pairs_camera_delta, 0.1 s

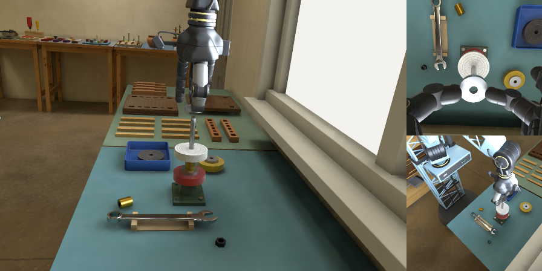R -19 -67 779, -9 93 35, -12 -36 93, 32, tips 0 -30 159, 30 94 176, 0 26 160, -30 101 175. Camera 441, 8 -94 -34

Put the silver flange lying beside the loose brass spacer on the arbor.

position x=+0 y=+5 z=+2 rotation rx=+0.0 ry=-0.1 rz=-0.1 grip=-15 thumb thumb_x=+0 thumb_y=+9 thumb_z=-4 index index_x=+0 index_y=+0 index_z=+0 middle middle_x=+0 middle_y=-14 middle_z=-6 ring ring_x=+0 ring_y=+6 ring_z=-5
